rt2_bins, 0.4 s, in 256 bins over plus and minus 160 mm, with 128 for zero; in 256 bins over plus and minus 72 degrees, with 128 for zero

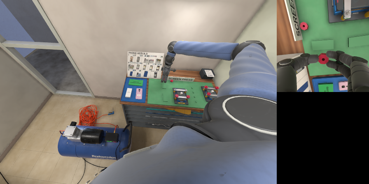R 674 -640 99, 1 -1 -100, -72 69 -1, 19, tips 0 -23 158, 15 18 159, -15 21 160. Base. Head -28 52. Camera 122 -46 878, 54 -28 -79, -47 -88 0

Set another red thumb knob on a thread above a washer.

0 60 111 128 128 128 188 247 128 128 128 128 128 128 128 128 128 128 128 128 128 128
